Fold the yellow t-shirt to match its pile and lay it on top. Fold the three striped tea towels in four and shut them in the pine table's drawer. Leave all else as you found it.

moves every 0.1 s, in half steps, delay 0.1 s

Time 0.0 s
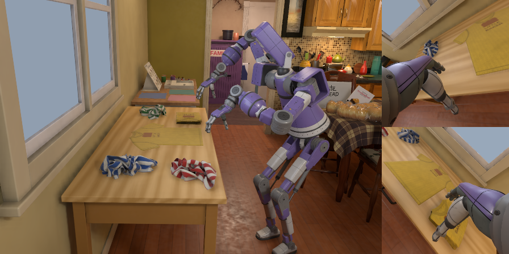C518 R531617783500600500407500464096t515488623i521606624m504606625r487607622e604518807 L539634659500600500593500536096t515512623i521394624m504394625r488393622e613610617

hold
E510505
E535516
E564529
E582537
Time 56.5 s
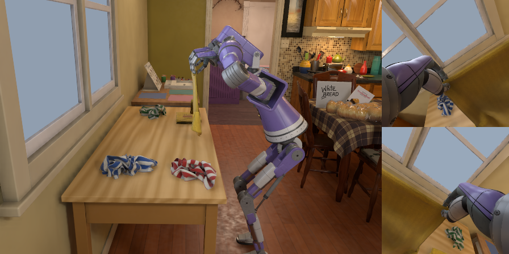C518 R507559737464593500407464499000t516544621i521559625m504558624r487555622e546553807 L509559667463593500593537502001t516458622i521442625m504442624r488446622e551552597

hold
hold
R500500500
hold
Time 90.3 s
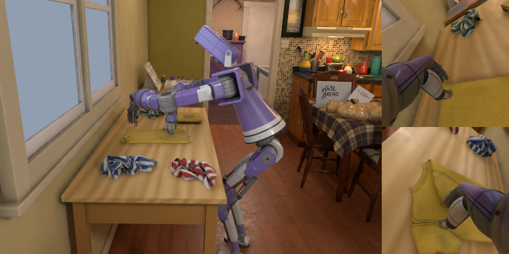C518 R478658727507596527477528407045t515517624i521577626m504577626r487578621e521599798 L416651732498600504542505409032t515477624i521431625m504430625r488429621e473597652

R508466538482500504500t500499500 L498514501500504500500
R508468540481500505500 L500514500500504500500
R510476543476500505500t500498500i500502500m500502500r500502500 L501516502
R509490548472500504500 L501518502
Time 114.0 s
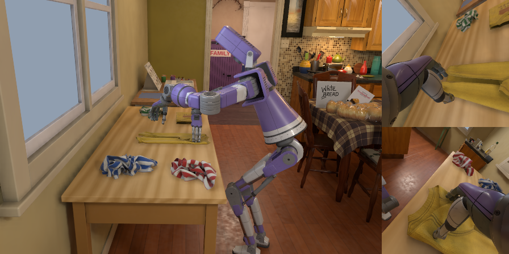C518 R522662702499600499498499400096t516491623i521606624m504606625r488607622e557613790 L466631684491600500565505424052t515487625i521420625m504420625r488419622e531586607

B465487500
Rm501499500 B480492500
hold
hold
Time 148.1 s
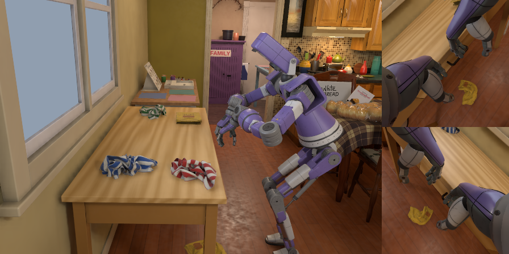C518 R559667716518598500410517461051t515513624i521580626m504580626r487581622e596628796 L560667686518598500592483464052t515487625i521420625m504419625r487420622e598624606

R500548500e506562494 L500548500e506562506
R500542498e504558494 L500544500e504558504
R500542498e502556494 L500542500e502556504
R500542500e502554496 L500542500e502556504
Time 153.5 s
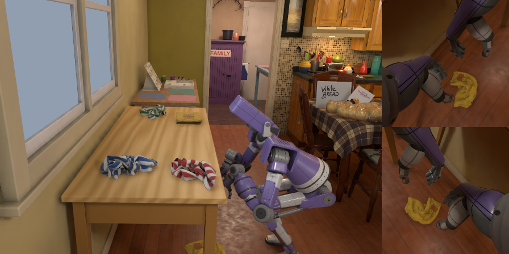C518 R555753715517599500409516461051t515513624i521580626m504580626r487581622e597742781 L556753686517599500592484464052t515487625i521420625m504419625r487420622e600740621

B519500500
hold
hold
hold
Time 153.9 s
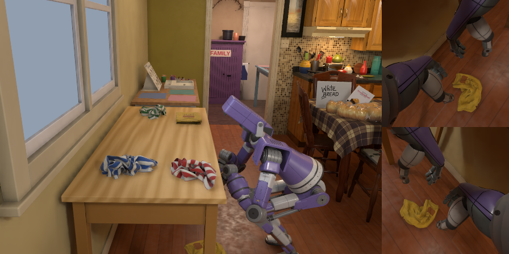C518 R549753715517599500409516461051t515513624i521580626m504580626r487581622e592742780 L549753686517599500592484464052t515487625i521420625m504419625r487420622e595740621

hold
hold
L504518490500504502500
L506538480500508504500t500501500i500499500r500499500
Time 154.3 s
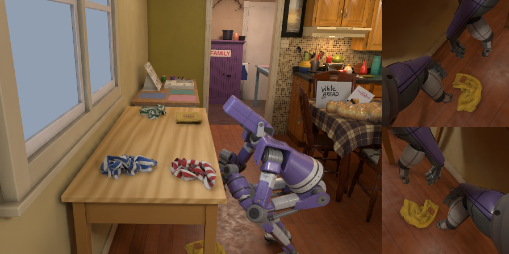C518 R549753715517599500409516461051t515513624i521580626m504580626r487581622e593742780 L549753686517599500592484464052t515487625i521420625m504419625r487420622e597740620

L511562468502514508500
L513580460502518510500m500499500r500498500
L515588458502518510500t500501500
L515592460502518510500t500501500i500499500
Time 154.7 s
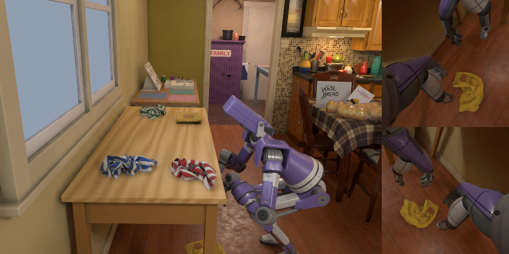C518 R549753715517599500409516461051t515513624i521580626m504580626r487581622e593742781 L551765680512599499589489456053t515487625i521419625m504419625r487419622e607737610

L515594464502520512500
L515594468502520512500t500501500m500499500
L512596476504520510500
L510598482504520510500
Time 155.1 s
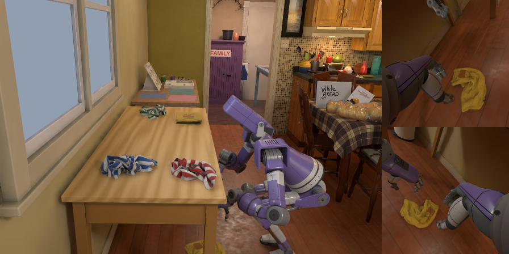C518 R549753715517599500409516461051t515513624i521580626m504580626r487581622e593742781 L554787672504600499582496442055t515488625i521418625m504418625r487418622e620729600

L508598486502516508500
L508598490502512504500
L508600492502510502500
L506600494502510502500
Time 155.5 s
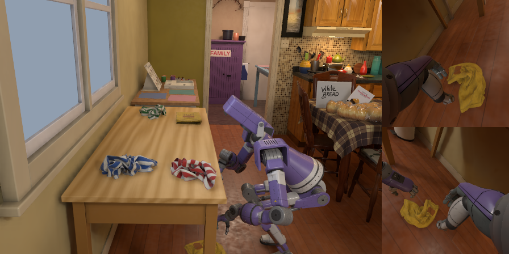C518 R549753715517599500409516461051t515513624i521580626m504580626r487581622e593742781 L556807669500600501575501434055t515488625i521418625m504418625r487418622e620731602

L504600494502510502500
L504600494502510502500
L504598496502510502500
L506598498502510502500
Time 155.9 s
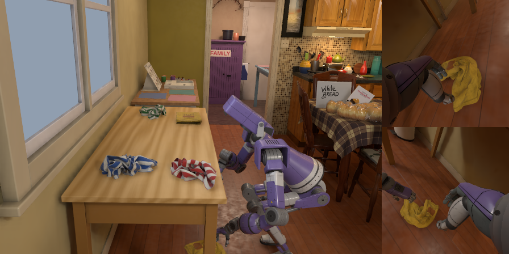C518 R549753715517599500409516461051t515513624i521580626m504580626r487581622e593742780 L557825668498600502570502429055t515488625i521418625m504418625r487418622e616735606

L504580498500508500500
L502558496500506500500
L500530498
L500512498500502500500
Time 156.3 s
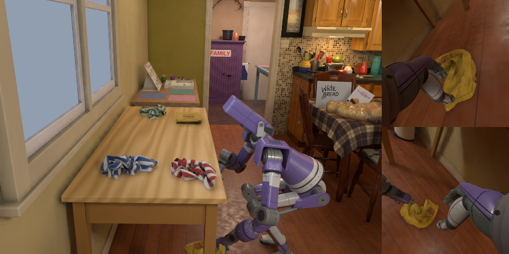C518 R549753715517599500409516461051t515513624i521580626m504580626r487581622e593742780 L557842668498600503566503425055t515488625i521418625m504418625r487418622e606738612

hold
hold
L494512494500504500500t500499500i500501500
L486528486500508500500t500497500i500503500m500503500r500503500
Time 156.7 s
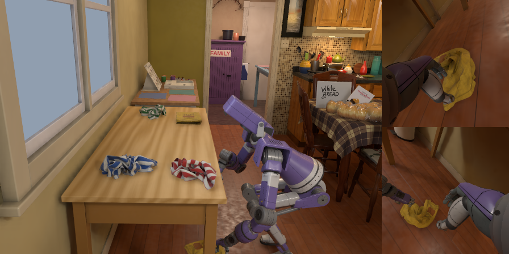C518 R549753715517599500409516461051t515513624i521580626m504580626r487581622e593742780 L557843668498600503565504424055t515488625i521418625m504418625r487418622e605738613

L474546474502512502500t500496500i500502500m500501500
L473556466502514500500t501491499i500504500m500502500r500503500e415504560
L471550463500514500500t500499500i500501500e437512573
L480536476500514500500t500495499i500504500m500503500
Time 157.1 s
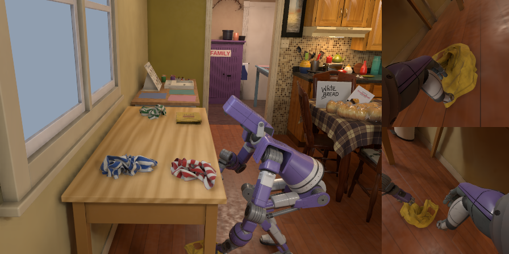C518 R549753715517599500409516461051t515513624i521580626m504580626r487581622e593742780 L553853662497600504558505419047t515482624i521421625m504420625r487421622e587739624

L486518486t500503500i500501500m500502500
Lt500502500i500499500
Li500499500
Li500499500
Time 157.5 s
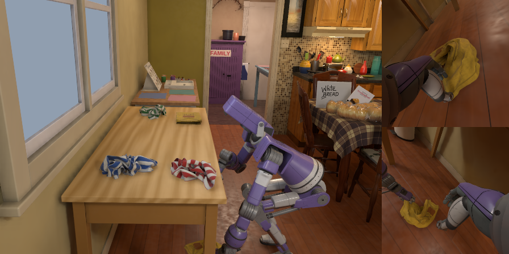C518 R549753715517599500409516461051t515513624i521580626m504580626r487581622e593742780 L550856660497600505554505416047t515484624i521422625m504422625r487421622e585741630

hold
hold
L502506498
L502518498
L500520500
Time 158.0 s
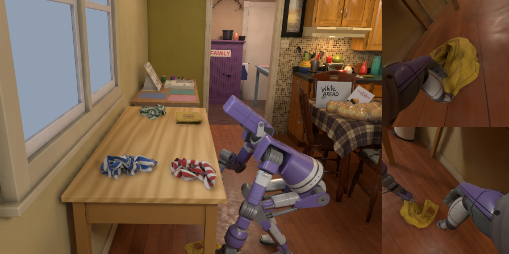C518 R549753715517599500409516461051t515513624i521580626m504580626r487581622e593742780 L550857659497600504555505416048t515484624i521422625m504422625r487421622e586741631

hold
L500504500
hold
hold
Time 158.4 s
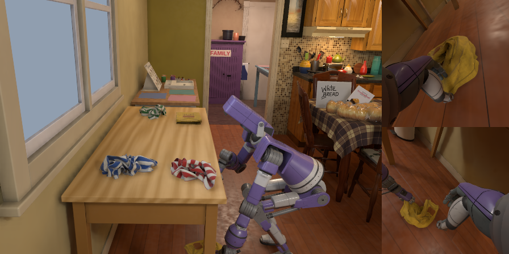C518 R549753715517599500409516461051t515513624i521580626m504580626r487581622e593742781 L550859660497600504555505416048t515484624i521422625m504422625r487421622e588744641

hold
R506514512500500502500
R512528526500502506500
R517546544500502508500
